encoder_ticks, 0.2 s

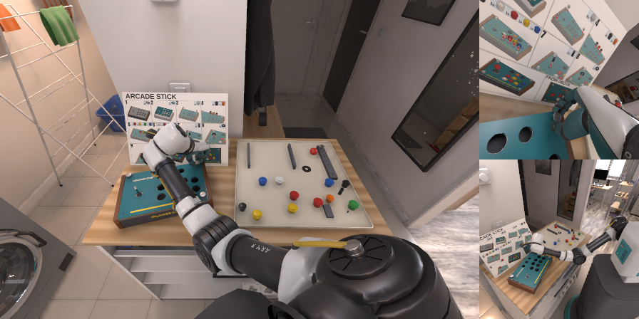R joints 41 -7 71 -38 -91 56, 602 -265 76, 0 0 -100, 49 -87 0, 15, tips 16 33 124, 24 62 126, 6 63 126, -10 42 56, -22 41 51. Torso joints 364. Base. Head -38 42. Camera 73 -54 611, 57 -46 -69, -61 -79 2
2517,1970,2856,1612,1010,2690,15,16,33,124,24,62,126,6,63,126,-10,42,56,-22,41,51,364,0,0,2048,1617,2526

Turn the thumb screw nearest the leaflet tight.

2470,2004,2968,1754,1061,2441,22,16,27,124,24,68,126,6,68,126,-10,42,57,-22,41,51,364,0,0,2048,1617,2526
